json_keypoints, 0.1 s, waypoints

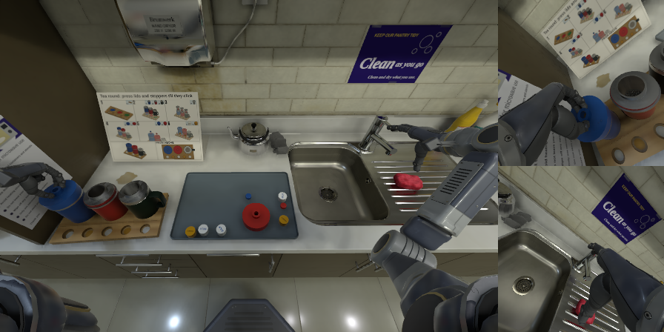R 539 -483 224, 21 0 -98, 98 1 21, 96, tips -12 -11 117, 26 138 102, 4 140 113, -16 134 108, -36 121 88. L 441 606 161, 1 0 -100, -100 -1 -1, 20, tips 14 -27 124, 24 -63 125, 6 -62 125, -10 -43 56, -22 -42 51. Base. Head 0 49. Camera 110 0 651, 66 0 -75, 0 -100 0
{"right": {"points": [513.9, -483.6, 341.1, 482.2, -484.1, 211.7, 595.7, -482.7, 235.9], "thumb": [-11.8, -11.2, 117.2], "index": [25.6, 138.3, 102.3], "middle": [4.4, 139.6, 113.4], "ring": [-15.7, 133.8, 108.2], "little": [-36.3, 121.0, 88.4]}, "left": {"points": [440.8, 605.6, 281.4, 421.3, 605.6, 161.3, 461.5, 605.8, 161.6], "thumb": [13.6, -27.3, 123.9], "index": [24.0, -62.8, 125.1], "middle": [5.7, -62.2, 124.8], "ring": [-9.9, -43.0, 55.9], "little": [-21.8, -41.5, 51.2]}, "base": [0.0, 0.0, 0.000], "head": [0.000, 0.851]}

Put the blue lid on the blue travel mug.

{"right": {"points": [515.3, -483.9, 340.6, 483.3, -484.7, 211.4, 596.1, -482.7, 234.8], "index": [25.4, 139.1, 101.8], "middle": [2.7, 139.4, 113.6], "ring": [-15.3, 133.1, 108.0], "little": [-36.2, 121.0, 88.5]}, "left": {"points": [442.4, 603.7, 269.7, 429.3, 604.0, 149.7, 454.2, 603.9, 149.6], "thumb": [17.7, -56.9, 113.0], "index": [21.2, -46.8, 119.3], "middle": [5.4, -50.9, 120.2], "ring": [-10.1, -43.2, 55.7], "little": [-21.1, -40.6, 51.7]}, "base": [0.0, 0.2, 0.000], "head": [0.001, 0.846]}
